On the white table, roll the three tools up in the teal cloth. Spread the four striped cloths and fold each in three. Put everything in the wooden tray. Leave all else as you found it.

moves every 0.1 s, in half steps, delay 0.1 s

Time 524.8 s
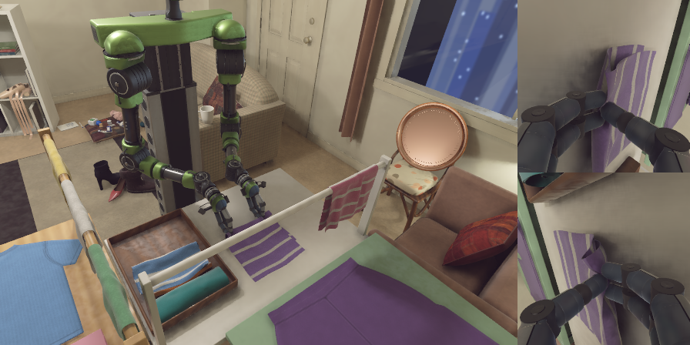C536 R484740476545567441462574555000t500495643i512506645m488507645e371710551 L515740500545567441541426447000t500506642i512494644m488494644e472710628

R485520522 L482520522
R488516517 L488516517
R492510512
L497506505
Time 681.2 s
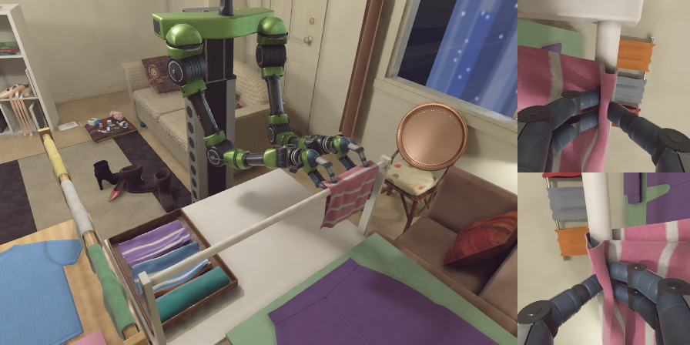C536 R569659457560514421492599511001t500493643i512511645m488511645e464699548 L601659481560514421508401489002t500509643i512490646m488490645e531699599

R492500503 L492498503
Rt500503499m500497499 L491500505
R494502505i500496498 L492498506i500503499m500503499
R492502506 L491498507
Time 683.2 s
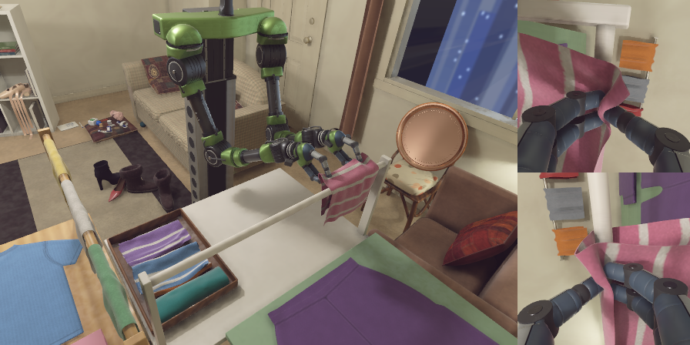C536 R564657464559518422489598515000t500493643i512508645m488510645e461702552 L596656488559519422512402485000t500506642i512494645m488494645e529701604

R469484535511500507500m500487494 L469486532511500507500t500486493
R466484537512500508500 L467486536512500508500
R463482540513500510500 L464486539512500508500
R462480543515500509500 L461484541513500507500
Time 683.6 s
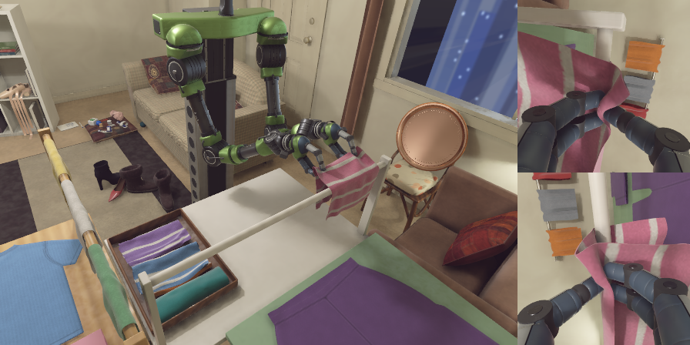C536 R560654470558525423485597521000t500493643i512508645m488510645e459703554 L591654494559526423516403480000t500506642i512494645m488494645e527703606

R461482544515500509500 L461486544515500509500i500512495
R462486545515500509500 L461488544515500509500
R460490547515500509500 L459492545513500510500
R459494551515500509500 L457496549513500510500i500512494
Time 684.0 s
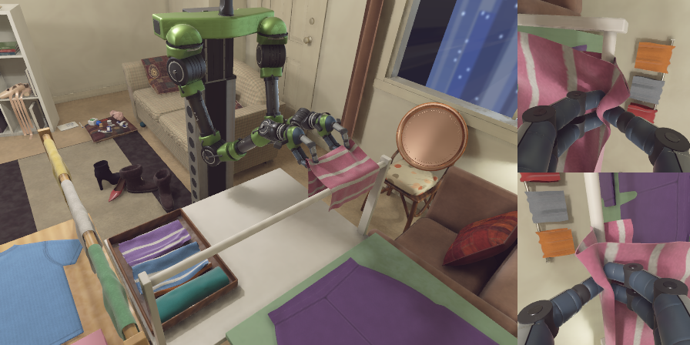C536 R554652477557534425481594528000t500493643i512508645m488510645e457704557 L585651501557534425521406473000t500506643i512494645m488494645e525704608

R455498553515500509500 L455500553514500512500
R452504556516500510500 L452504556516500510500
R452508556516502510500 L452508556516500510500
R458512546516502510500 L460512547516500510500
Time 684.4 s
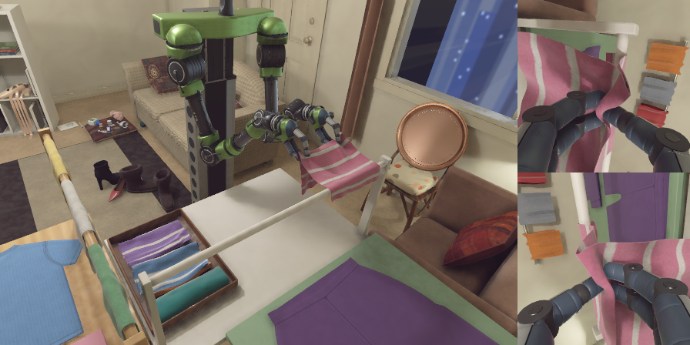C536 R547652486555543428476590536000t500493643i512508645m488510645e455705560 L579651510555543428526410466000t500506643i512494645m488494645e523705611

R469518535515502509500 L469518535514500512500
R481524518512500506500 L481524518512500508500
R489530506509500505500 L491532507508500507500
R498542497508500504500 L498542497505500503500
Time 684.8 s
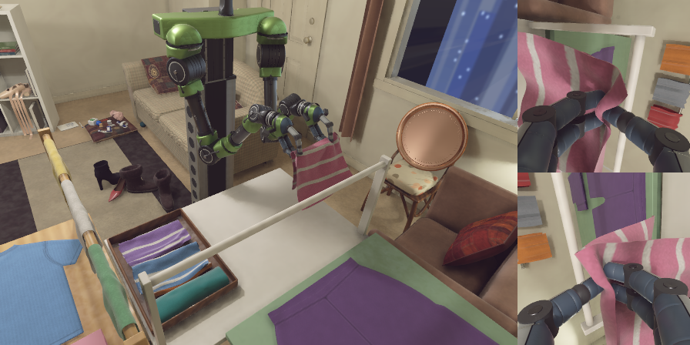C536 R544655491553550431473587542000t500494643i512508645m488510645e453706561 L575655515552550431530414460000t500506642i512494645m488494645e522706613

R503552490 L504552492505500503500
R508564484506502501500 L508564484505500503500
R510568477506502501500 L513570477
R513564474 L513566474504500502500
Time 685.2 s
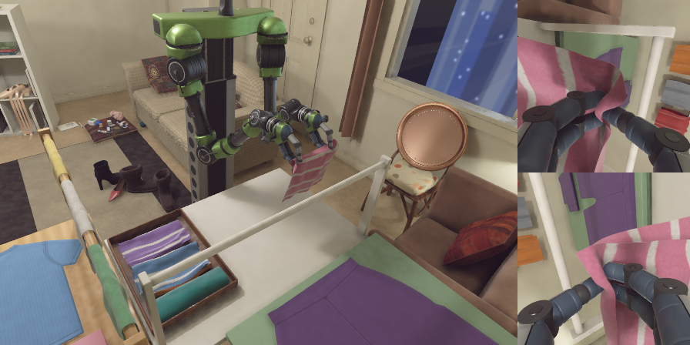C536 R545664489551553432472585545000t500494643i512508645m488510645e450707563 L576664513551553432532415458000t500506642i512494645m488494645e521707617

R513556474504500502500 L514556476
R509536483 L509536483
L504520492501498502500
hold
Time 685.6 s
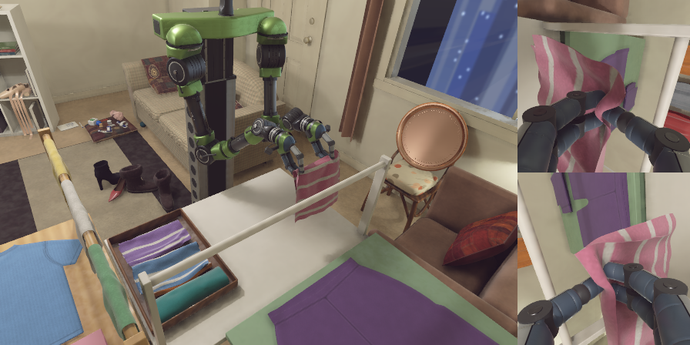C536 R548671486551554433471584547000t500494643i512508645m488510645e449708563 L579671510551554433533416457000t500506642i512494645m488494645e521708618

R496502498
L496502498
hold
hold
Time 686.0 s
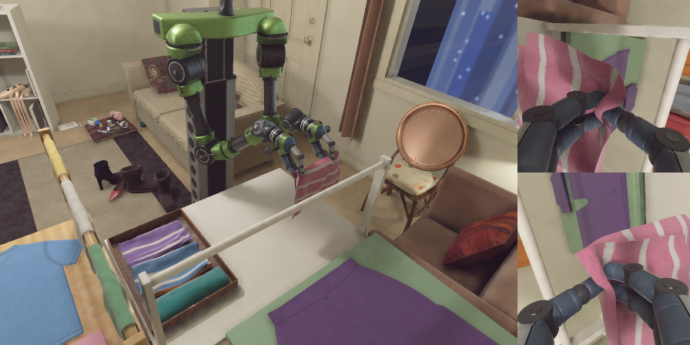C536 R548671486551554433471584547000t500494643i512508645m488510645e449708563 L579671510551555434533416457000t500506642i512494645m488494645e521707618

hold
L498504497
L498506497
hold
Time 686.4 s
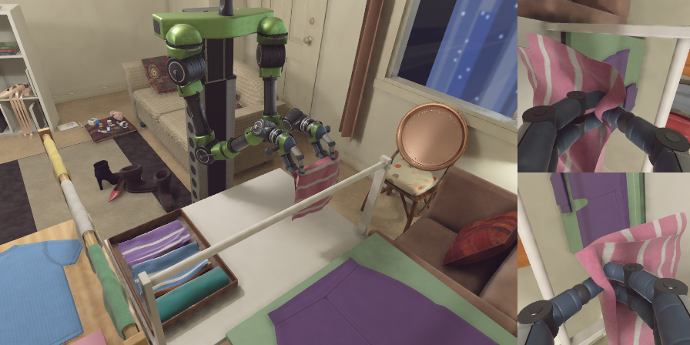C536 R548671486551554433471584547000t500494643i512508645m488510645e449708563 L579671510551555434533416457000t500506642i512494645m488494645e521707618

L496504498
hold
hold
hold
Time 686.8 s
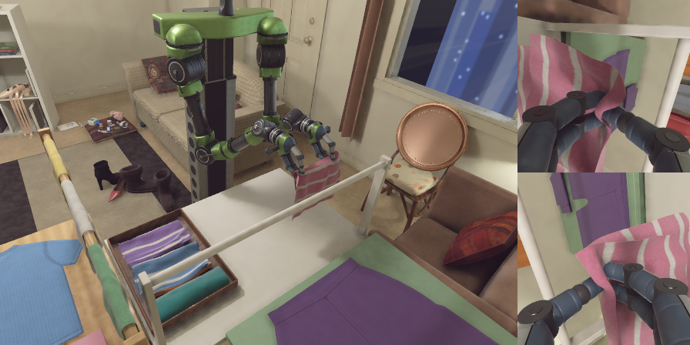C536 R548671486551554433471584547000t500494643i512508645m488510645e449708563 L579671510551555434533416457000t500506642i512494645m488494645e521707618

hold
hold
hold
hold
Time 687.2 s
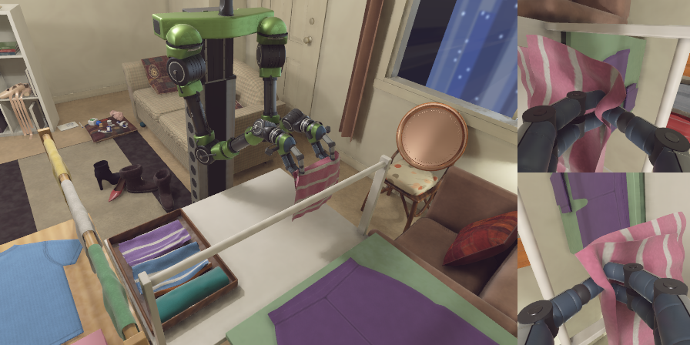C536 R548671486551554433471584547000t500494643i512508645m488510645e449708563 L579671510551555434533416457000t500506642i512494645m488494645e521707618

hold
hold
hold
hold
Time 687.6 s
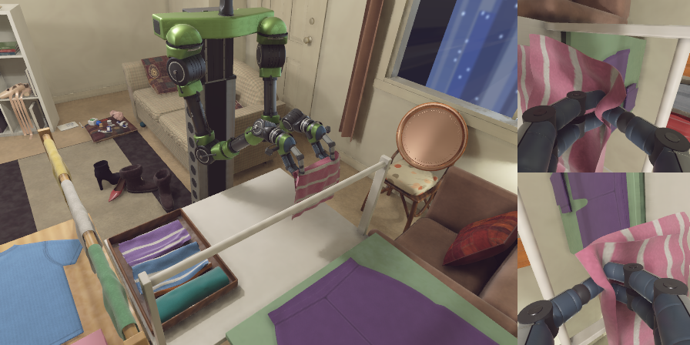C536 R548671486551554433471584547000t500494643i512508645m488510645e449708563 L579671510551555434533416457000t500506642i512494645m488494645e521707618

hold
hold
hold
hold
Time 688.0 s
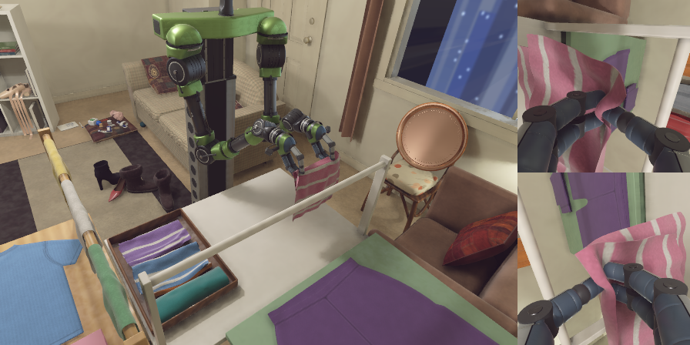C536 R548671486551554433471584547000t500494643i512508645m488510645e449708563 L579671510551555434533416457000t500506642i512494645m488494645e521707618

hold
hold
hold
hold
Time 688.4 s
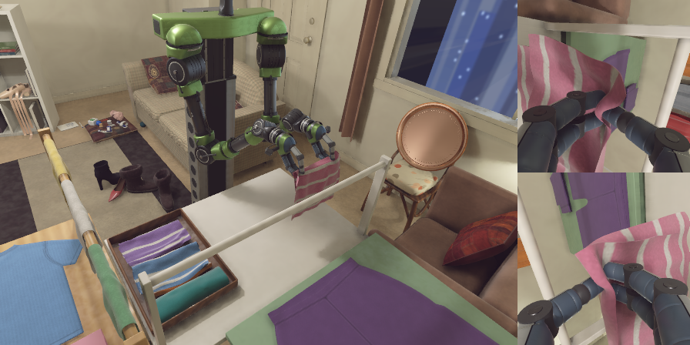C536 R548671486551554433471584547000t500494643i512508645m488510645e449708563 L579671510551555434533416457000t500506642i512494645m488494645e521707618

hold
hold
hold
hold
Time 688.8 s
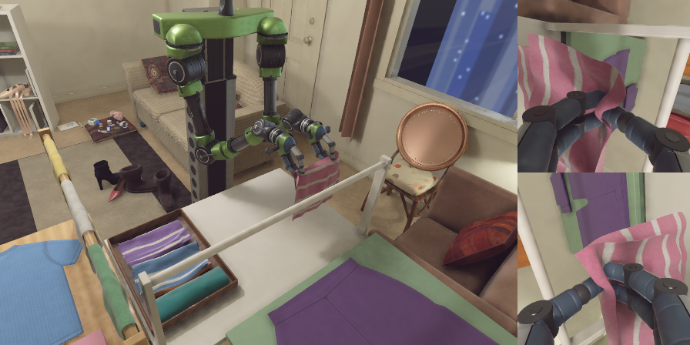C536 R548671486551554433471584547000t500494643i512508645m488510645e449708563 L579671510551555434533416457000t500506642i512494645m488494645e521707618

hold
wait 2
R501506489 L503506490
R509512480 L509512480
R519522467 L521522465
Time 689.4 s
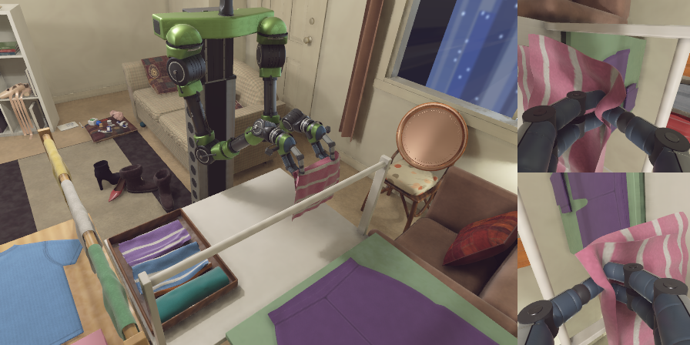C536 R548671486551554433471584547000t500494643i512508645m488510645e450707562 L579671509551555433533416457000t500506642i512494645m488494645e522707617

R526528456501500502500 L528530458
R530534451 L531536452501500502500
R530534451 L532536454
R528538455 L529538456503500500500
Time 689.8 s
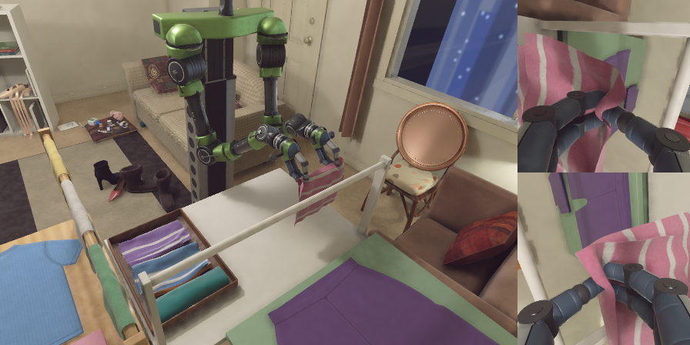C536 R553676479550555433471583547000t500494643i512508645m488510645e453706559 L584676503551555434534416456000t500506642i512494645m488494645e524706613

R526538459501500502500 L527540460
R523540461 L523540461503500500500
R521542463503500500500 L524542463
R521542465503500500500 L523544464501500502500
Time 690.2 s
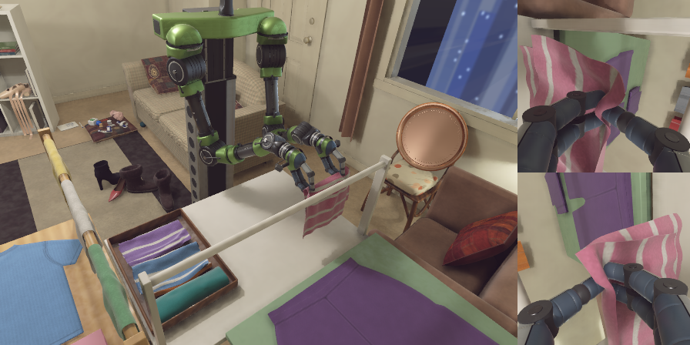C536 R557681473550556434470583547000t500494643i512508645m488510645e455705557 L588681497551556434534417455000t500506643i512494645m488494645e525705611

R519544467 L519546467
R513544474 L514546476501500502500
R506544482501500502500 L508546484
R498540497 L498542497503500500500
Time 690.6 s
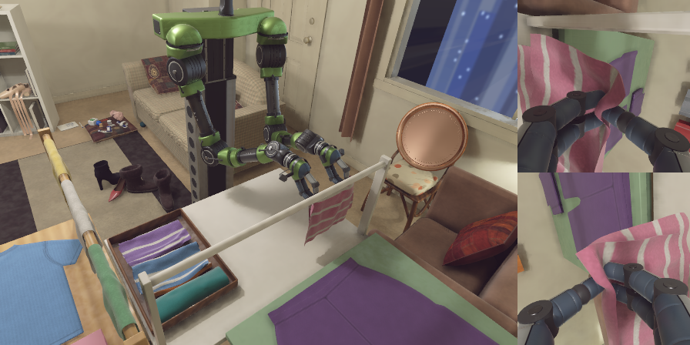C536 R561689468550557434470582549000t500494643i512508645m488510645e457704555 L593689492550557435535418455000t500506643i512494645m488494645e527704608

R489540509502500503500 L488542507
R481538521 L481542518504500502500
R474538526 L474542526
R472540530503500500500 L472542530
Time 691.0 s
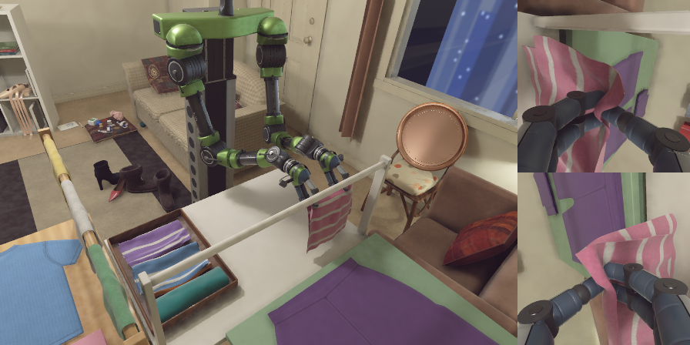C536 R560695469549558435469581549000t500494643i512508645m488510645e454705557 L592695493550558436535419454000t500506643i512494645m488494645e525705612

R471540531503500500500 L471542531501500502500
R472544532504500502500 L471544531501500502500
R471544534 L471546534504500502500
R469544535504500502500 L469548535
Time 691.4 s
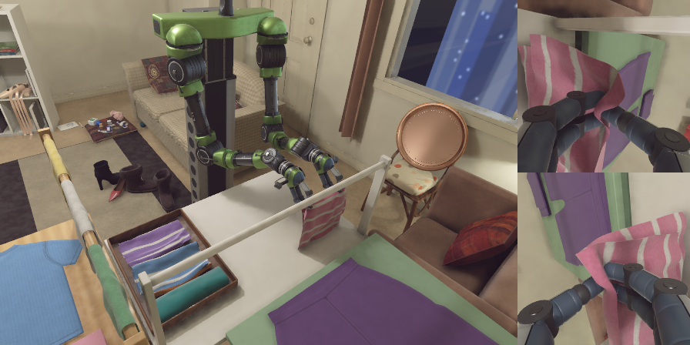C536 R556701474548559436469580550000t500494643i512508645m488510645e449707562 L588701498549559436536419453000t500506642i512494645m488494645e522708619

R466546537 L467548539504500502500
R465544540 L465548540
R464546541503500500500 L464548541502500503500
R464546541 L464548541
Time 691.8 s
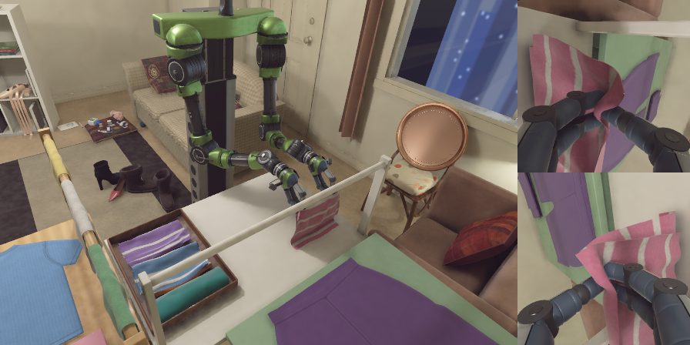C536 R551708481548560436468580552000t500494643i512508645m488510645e442709566 L583708505548561437537421452000t500506643i512494645m488494645e519710626

R464548541504500502500 L464550541504500502500
R464546541 L464550541
R464546541504502502500 L464550541504500502500
R464548541 L464548541
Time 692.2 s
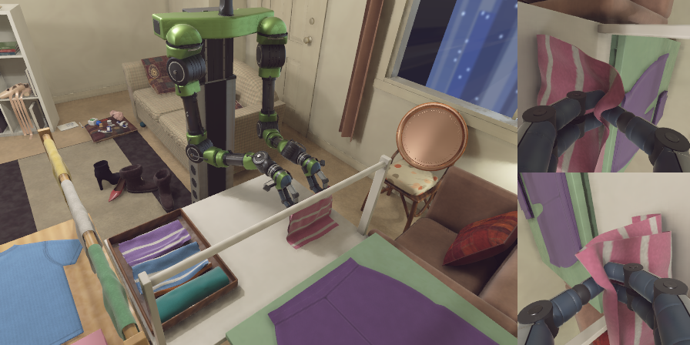C536 R546716488548562437468578553000t500494643i512508645m488510645e435711571 L578716511548562438538422451000t500506643i512494645m488494645e517711635

R464546541504500502500 L464550541502500503500
R464548541 L464550541
R464548541504500502500 L464550541504500502500
R464550541 L464552544504500502500
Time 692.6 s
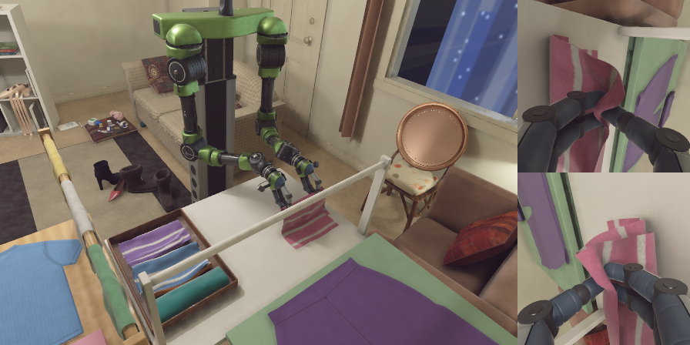C536 R541723495547563438467577554000t500494643i512508645m488510645e428711575 L572723518547563438539423450000t500506642i512494645m488494645e514711643

R464550541504500502500 L464552544504500502500
R465550543 L465550543
R464548541504500502500 L465548540504500502500
R467544539 L467546539
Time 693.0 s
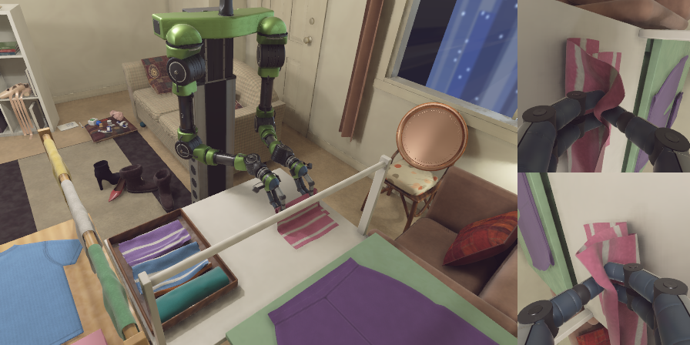C536 R536730501546565439467576556000t500494643i512508645m488510645e422711578 L568730524546565439539424448000t500506642i512494645m488494645e513711649

R469542538502500503500 L469544538504500502500
R471538534502500503500 L470540536502500503500
R472534530 L472536532
R476530527 L475530530501500502500
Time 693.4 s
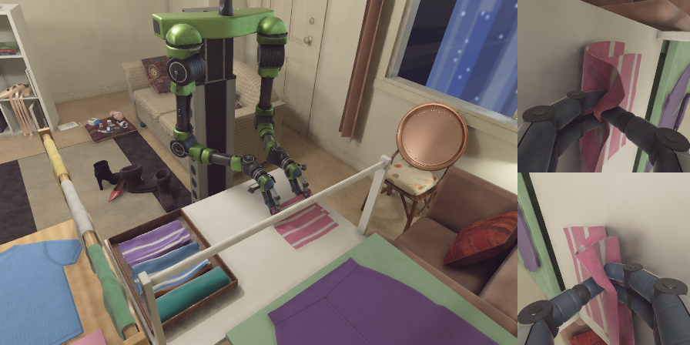C536 R531736507545566440466575557000t500494643i512508645m488510645e416710580 L563736531545566441540425447000t500506642i512494645m488494645e512710655

R476528524 L477528526
R479524525 L479524525
R479522522 L482522522
R484518518 L484518518
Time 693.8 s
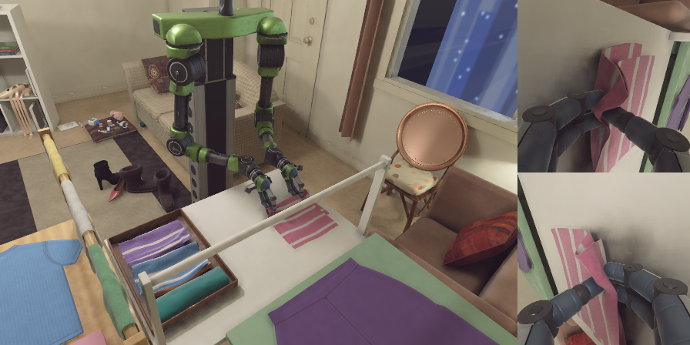C536 R527741512545567441465574557000t500494643i512508645m488510645e411710581 L559741536545567441541426447000t500506642i512494645m488494645e512709661

R486514511 L487512513
L491508507
hold
hold
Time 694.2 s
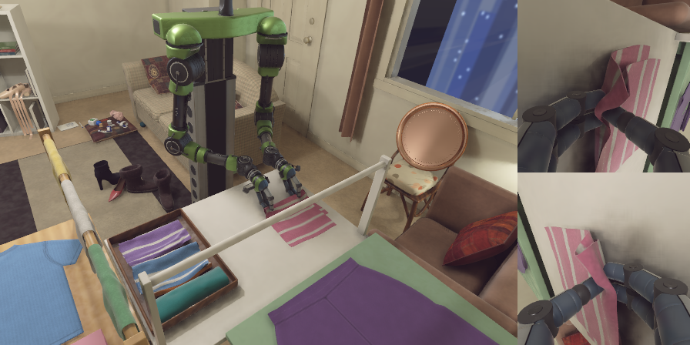C536 R526743514545567441465574557000t500494643i512508645m488510645e410709581 L557743538545567441541426447000t500506642i512494645m488494645e512709663

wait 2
Rt500508496i500493497m500492497 Lt500492496i500506497m500506497
Rt500496501i500503500m500502500 Lt500504501i500496500m500495500
Rt500488502i500510501m500508501 Lt500513503i500488502m500488502
Rt500486502i500511501m500510501 Lt500515503i500487502m500487502
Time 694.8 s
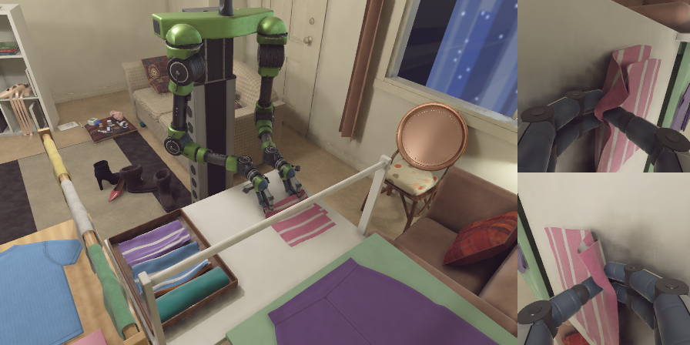C536 R526743514545567441465574557006t500489644i512511645m488512645e410709581 L557743538545567441541426447004t500510644i512490645m488489645e512709663

Rt500490502m500507501 Lt500511502
Ri500503501 Lt500504500i500496500m500496500
Lt500501500i500499500m500499500
hold
Ri500501500
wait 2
R494500505 L494498505i500499500m500498500
R490496510503500500500t500499500i500503500m500502500 L489496509501500502500t500501500i500497500m500497500
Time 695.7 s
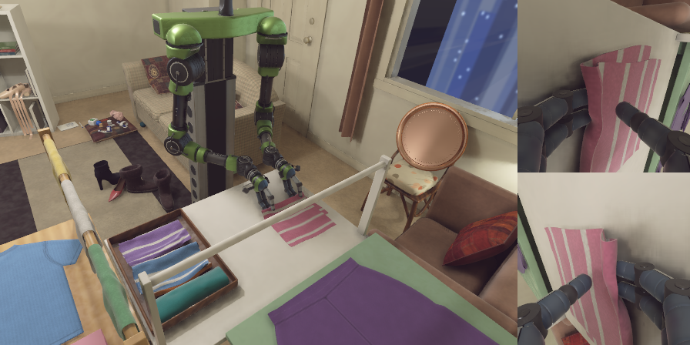C536 R526743514545567441465574557022t500479646i512519646m488519646e409709581 L557743538545567441541426447022t500521645i512481646m488481646e512709663

R484492518505500503500 L484490518504498505500i500498500
R481486521507500505500t500498500m500502500 L481486521505498506500t500502500i500498500m500497500
R482484516512500508500t500499500 L484480518510498510500m500499500
R486480511516500510500 L487478513514498512500
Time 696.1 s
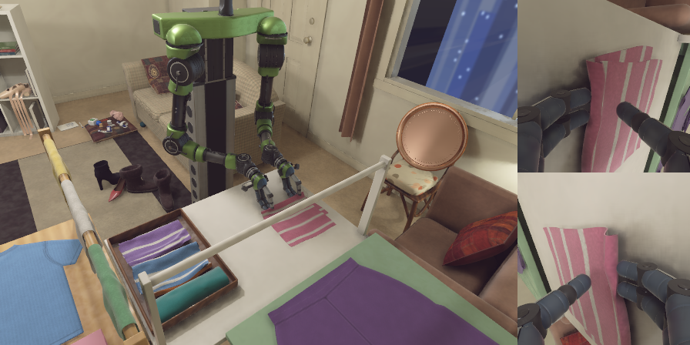C536 R524742517544569442464572559026t500478646i512521647m488521646e407709581 L556742540544569442542427446026t500522645i512479646m488479646e512708665

R492474506521500514500 L491472507522498515500m500501500
R494470502525500519500t500499500m500501500 L492470503525500519500m500500501
R496468501526500520500 L493468501528502519500m500500501
R497468500527500522500 L494472499529502520500m500499500
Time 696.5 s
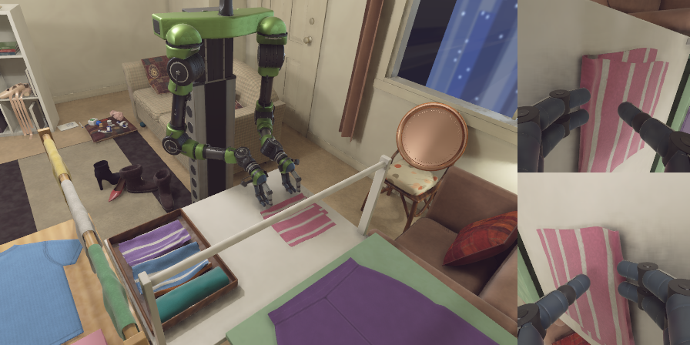C536 R522737519537578451459562567027t500477646i512522647m488521646e409709581 L554737543538579451549438439027t500523645i512478647m488478647e512709663

R497474500527498522500 L493478498528502519500m500500499
R499484498526498520500 L495484497528502519500
R502492493524498517500 L498492491524502517500
R506496485521500517500 L503496485522502515500
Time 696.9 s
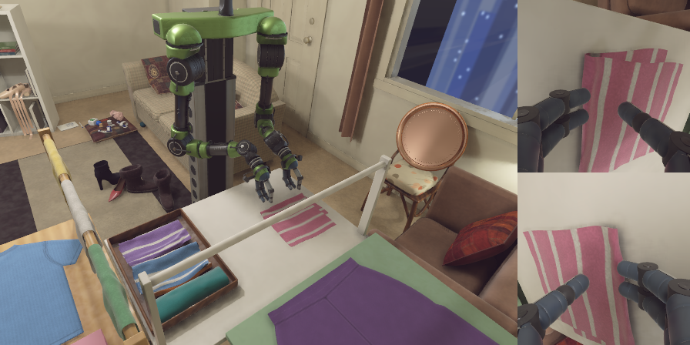C536 R522733519528589463452546575028t500477646i512522647m488522646e416710580 L554733543528589463555453430027t500523645i512478647m488478646e512710655

R511498476520500515500 L510500477520500515500
R517500466518500514500 L516500469518500514500
R522502457517500512500 L525502457518500514500
R529502449517500512500 L530502448517500512500
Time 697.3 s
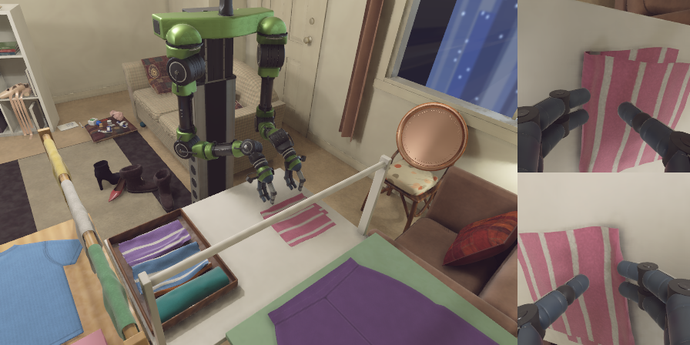C536 R524733516521594473449534579028t500477646i512522647m488522646e426711576 L556733539521594473558466426027t500523645i512478647m488478646e514711644

R534504437517500512500 L537504437517500512500
R539504431518500514500 L544504430517500512500
R545504421517500512500 L549504420517500512500
R548504416517500512500 L554504414518500514500
